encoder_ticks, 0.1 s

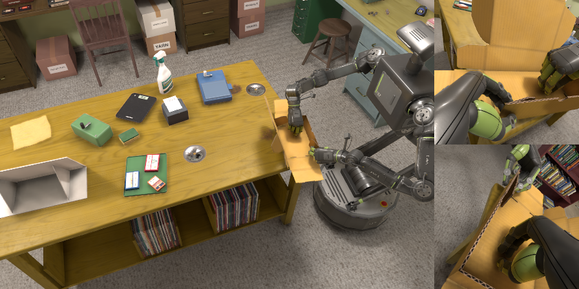R joints 46 27 -40 91 74 -83 -44, 482 -82 777, 2 0 -100, 8 100 0, 6, tips 15 37 123, 24 58 124, 6 58 125, -10 40 64, -21 40 58. L joints 32 54 -54 119 50 -31 72, 436 72 797, -5 -79 -62, -100 6 -1, 6, tips 15 -36 123, 23 -58 124, 6 -55 123, -10 -41 58, -21 -39 53. Torso joints 313. Base. Camera 1103 1046 2125, -11 -64 -76, -98 20 -3
2568,2351,1592,3081,2891,1099,1547,6,15,37,123,24,58,124,6,58,125,-10,40,64,-21,40,58,2409,2663,1436,3399,2615,1697,2865,6,15,-36,123,23,-58,124,6,-55,123,-10,-41,58,-21,-39,53,313,0,0,2048

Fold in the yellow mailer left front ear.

2556,2350,1588,3072,2889,1108,1536,9,15,35,124,24,59,126,6,58,125,-10,40,65,-21,40,57,2416,2659,1431,3395,2627,1697,2859,8,16,-34,124,23,-58,124,6,-56,124,-11,-42,59,-21,-40,53,313,0,0,2048
